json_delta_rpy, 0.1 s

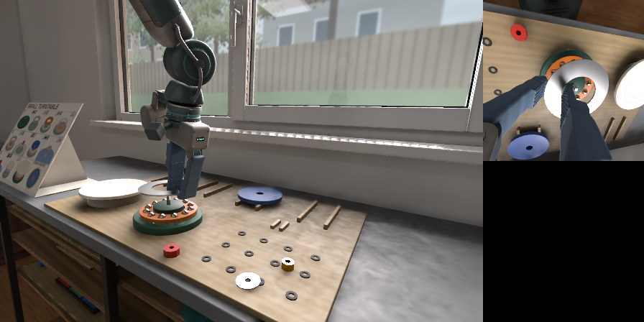R 457 -127 93, 10 19 -98, 42 88 22, 29. Camera 14 -411 251, 94 30 -19, 31 -95 3

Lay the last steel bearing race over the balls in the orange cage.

{"arm": {"position": {"x": -0.1, "y": 0.6, "z": -2.4}, "grip": 0.22}}
